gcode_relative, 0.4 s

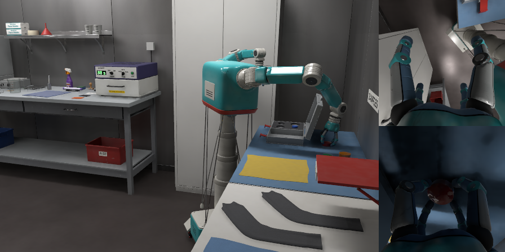R 455 -423 21, -15 11 -98, 17 -98 -13, 55, tips 0 -34 123, 34 0 123, 0 34 123, -33 0 123. L 320 220 288, 1 0 -100, 0 -100 0, 126, tips 0 73 123, 73 0 123, 0 -73 123, -73 0 123. Base. Camera -831 -2099 628, 25 93 -25, 96 -26 -1

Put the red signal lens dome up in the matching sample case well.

T1 G91 G1 X21.8 Y-15.1 Z1.0 A-4.3 B-6.4 C0.2 S56.4
